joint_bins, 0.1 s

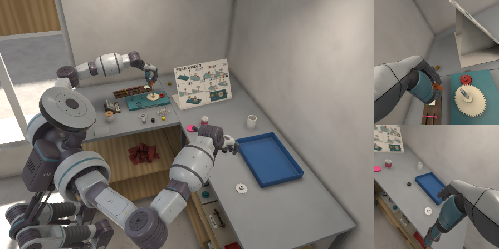R joints 36 109 20 108 99 -67 25, 661 -496 315, 0 0 -100, 100 0 0, 119, tips 21 -14 152, 30 130 154, 6 130 155. L joints 130 61 -86 81 71 -63 31, 914 488 116, 2 1 -100, -99 -13 -2, 13, tips 21 -41 152, 34 -74 154, 9 -76 154. Torso joints 265. Base. Camera -129 -1147 1387, 49 57 -66, 78 -63 4

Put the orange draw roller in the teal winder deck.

129 128 128 128 128 127 128 255 128 128 128 128 128 128 128 128 128 129 137 129 143 131 128 124 0 128 128 128 128 128 128 128 128 128 126 128 128 128
